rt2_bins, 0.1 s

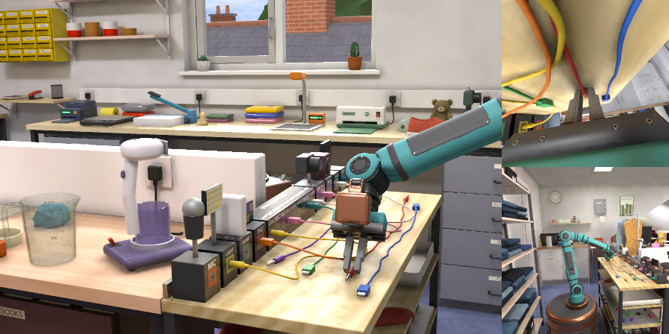R 369 359 16, -28 65 -71, -92 -39 0, 11. Base. Camera -344 1385 471, 68 -70 -19, -72 -69 -3

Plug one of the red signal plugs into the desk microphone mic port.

0 127 130 137 128 128 123 254 128 128 128
